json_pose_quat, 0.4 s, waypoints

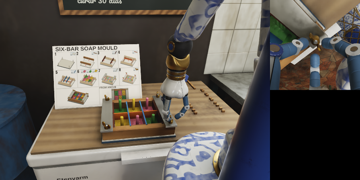R 325 104 960, 0 0 -100, -96 -29 0, 26, tips 0 -21 147, 18 11 147, -18 10 146. Base. Camera -184 301 1336, 88 -11 -46, -12 -99 1
{"arm": {"position": [0.325, 0.104, 0.960], "rotation": [0.001, -0.804, 0.594, 0.002], "gripper": 0.026, "thumb": [0.000, -0.021, 0.147], "index": [0.018, 0.011, 0.147], "middle": [-0.018, 0.010, 0.146]}, "base": [0.000, 0.000, 0.000]}

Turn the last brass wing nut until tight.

{"arm": {"position": [0.325, 0.104, 0.942], "rotation": [0.001, -0.788, 0.615, 0.002], "gripper": 0.018, "thumb": [0.000, -0.017, 0.147], "index": [0.014, 0.008, 0.147], "middle": [-0.016, 0.010, 0.146]}}
